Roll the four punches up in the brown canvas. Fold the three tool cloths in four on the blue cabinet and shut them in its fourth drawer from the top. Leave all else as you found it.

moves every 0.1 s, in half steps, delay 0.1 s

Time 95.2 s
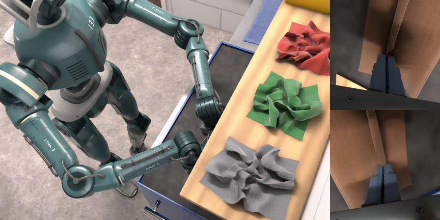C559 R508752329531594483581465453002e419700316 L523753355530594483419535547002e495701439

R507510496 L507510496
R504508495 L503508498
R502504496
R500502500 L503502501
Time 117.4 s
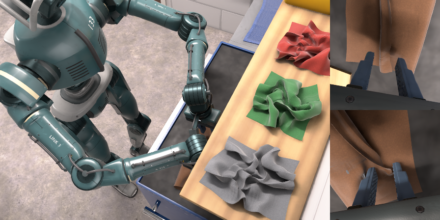C559 R503755334507600496586491450026e424700320 L507747368518598490415521549034e499702449

hold
hold
hold
hold
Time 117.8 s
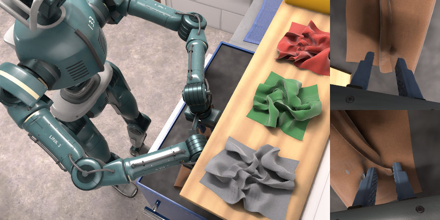C559 R503755334507600496586491450026e424700320 L507747368518598490415521549034e499702449

hold
R500502500
R500504500
hold
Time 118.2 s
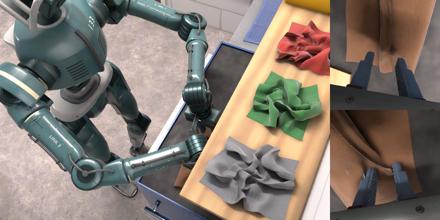C559 R503755334507600496586491450026e424700320 L507747368518598490415521549034e499702449

hold
R500506500
R500506500500500500495
R499504498
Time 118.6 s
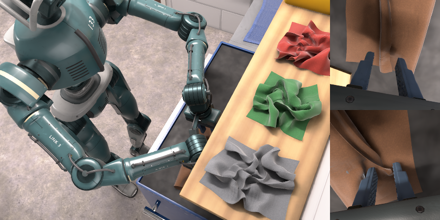C559 R502755334507600496586491450021e424700320 L507747368518598490415521549034e499702449

hold
hold
R502506499500500500497
hold
R500504500
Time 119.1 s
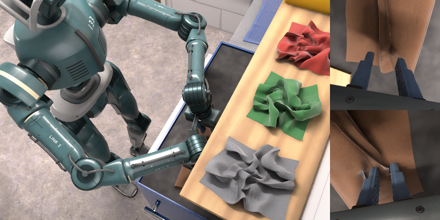C559 R503755334507600496586492450018e424700320 L507747368518598490415521549034e499702449

hold
R500504500500500500496
hold
hold
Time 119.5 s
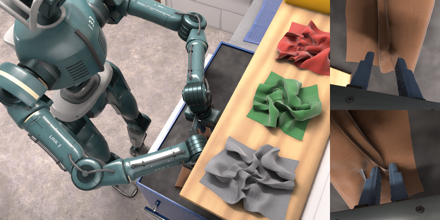C559 R502755334507600496586492450014e424700320 L507747368518598490415521549034e499702449

R502506499
R502506499498500501496
R500504500
hold
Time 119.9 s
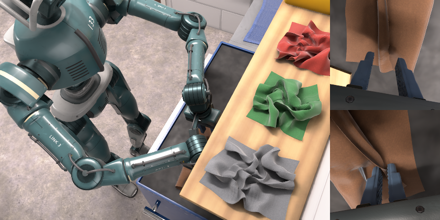C559 R503755334507600496586492450010e425700321 L507747368518598490415521549034e499702449

hold
R501504497499500498497
hold
R500506500500500500504
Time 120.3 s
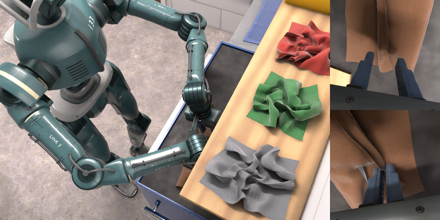C559 R503755334507600495586491450005e425700320 L507747368518598490415521549034e499702449

hold
R500506500500500500497
hold
R499504498
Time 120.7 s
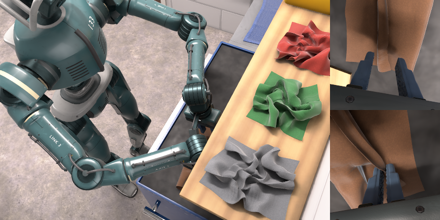C559 R503755334507600496586491450003e425700320 L507747368518598490415521549034e499702449

R499504498500500500505
R499504498500500500495
R500506500
hold
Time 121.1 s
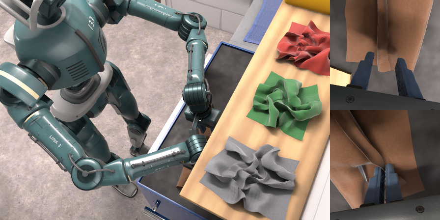C559 R503755334508600496586491450002e424700320 L507747368518598490415521549034e499702449

hold
hold
hold
R499504498
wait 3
R499502498499500498500
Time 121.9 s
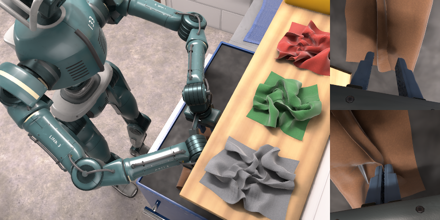C559 R502755334508600496586491450002e424700320 L507747368518598490415521549034e499702449

R499498498497500495500
R500494496494500490500
R500490496493500488500
R498486497491500489500
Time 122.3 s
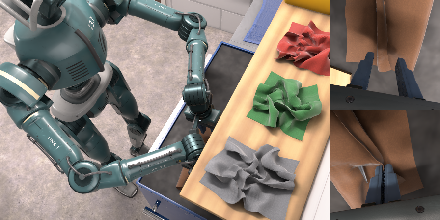C559 R502754334514599492586484451002e421700318 L507747368518598490415521549034e499702449

R496486498493500488500
R496486500494500490500
R495488499496500493500
R496488500497500495500
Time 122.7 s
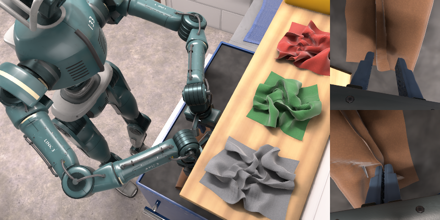C559 R501751333521597487584475452002e418700315 L507747368518598490415521549034e499702449

R495488499496500493500
R493490500496500493500
R492490502497500495500
R492490502497500495500
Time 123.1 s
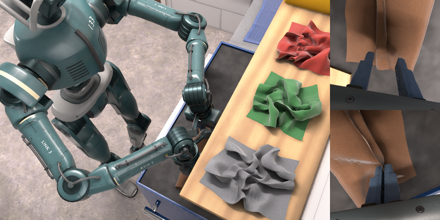C559 R500749333526595485583470452002e415700313 L507747368518598490415521549034e499702449

R492490502497500495500
R494494501497500495500
R496496500
R498498501499500498500
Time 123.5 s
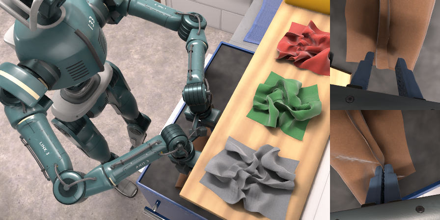C559 R498747334529594483582466453002e413700311 L507747368518598490415521549034e499702449

R500498500
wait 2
R498496501
R495492503501500502500
R492488502503500505500
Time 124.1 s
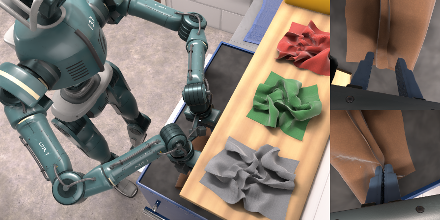C559 R498747334529594483582466453002e413699311 L508747368518598490415521549034e499702449

R490486503503500505500
R490486506503500505500
R488486507503500505500
R488486507503500505500
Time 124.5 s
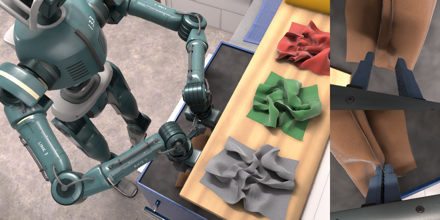C559 R496744335526596485583470452002e413698310 L508747368518598490415521549034e499702449

R488488507504500507500
R488488507504500507500
R487490510504500507500
R485490511505500509500
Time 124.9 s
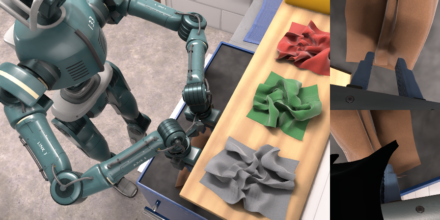C559 R492740337520597488584477452002e414697310 L508747368518598490415521549034e499702449

R485490511505500509500
R486492512505500509500
R486494512504500507500
R488494511504502507500
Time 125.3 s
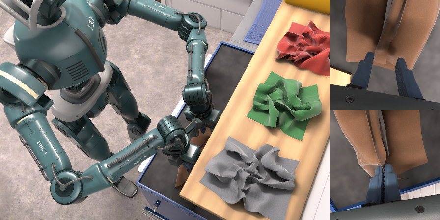C559 R489739339515599491586483451002e414696310 L507747368518598490415521549034e499702449

R491496508
R496498505501500502500
hold
hold
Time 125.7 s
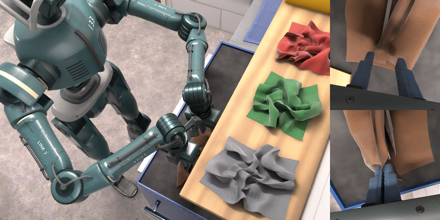C559 R488738341512599493586486450002e414696311 L507747368518598490415521549034e499702449

hold
R496500505501500502500
R492500509503500505500
R486498515504500507500
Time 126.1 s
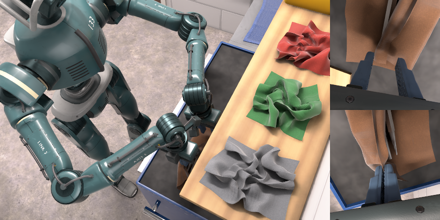C559 R487738342510599494586488450002e415696311 L507747368518598490415521549034e499702449

R482498520507500508500
R480500521507500508500
R479500519505500509500
R481502518504500507500e499496498
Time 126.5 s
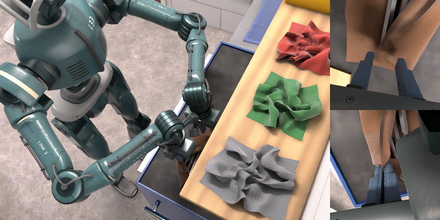C559 R483738346504600498586495450002e415696311 L507747368518598490415521549034e499702449

R481504518503500505500
R481506516502500503500
R481510516
R481514516502500503500
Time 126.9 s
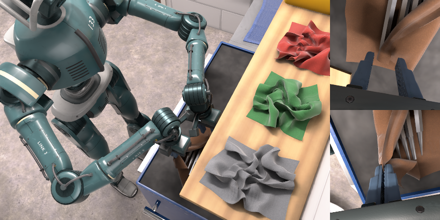C559 R478739350502600499587498450002e414697310 L508747368518598490415521549034e499702449

R481514516
R486512512501500502500
R491510508
R493506504
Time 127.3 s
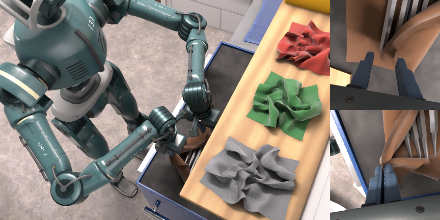C559 R475742352500600500587500450002e413699310 L508747368518598490415521549034e499702449

hold
hold
hold
hold
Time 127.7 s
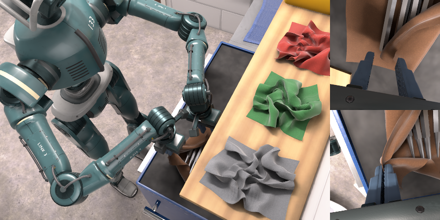C559 R475742352500600500587500450002e412699310 L508747368518598490415521549034e499702449

hold
R497502499
R493504500
R486506499
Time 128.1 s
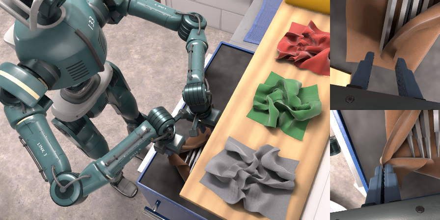C559 R474743352500600500587500450002e412699310 L508747368518598490415521549034e499702449

R481508499
R479510500
R480510502
R482510501
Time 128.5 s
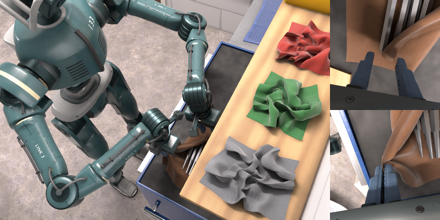C559 R469745352500600500587500450002e409701308 L507747368518598490415521549034e499702449

R484512500
R484512500
R482512501
R482512501
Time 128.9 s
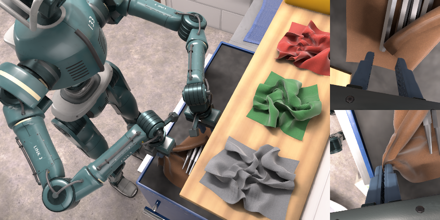C559 R466747352500600500587500450002e405702307 L508747368518598490415521549034e499702449

R482512501
R487510501
R491508501
R496504500
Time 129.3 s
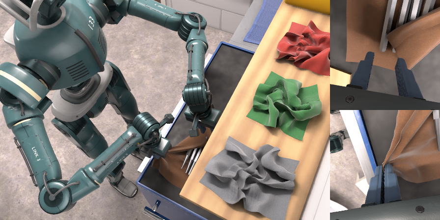C559 R463749353500600500587500450002e403703306 L508747368518598490415521549034e499702449

hold
R500500500
hold
hold
L496500498501506502500
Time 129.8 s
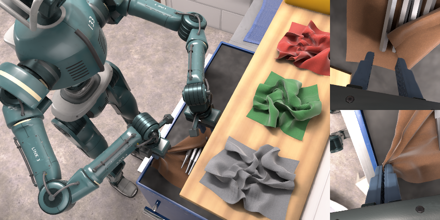C559 R463750353500600500587500450002e403703306 L508747368518598490415521549034e499702449

L492500493504514502503
L488500491506524503500
L487502489507530505500
L486504487507530505500
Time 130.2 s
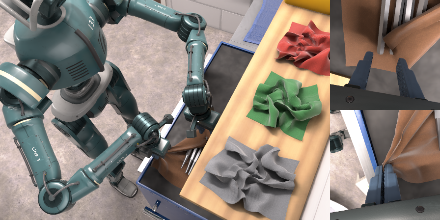C559 R463750353500600500587500450002e403703306 L505747366514599491424516563037e498701446

L486504487507530505504
L490504490508532507500
L491504492508532507500
L492504491507530505500
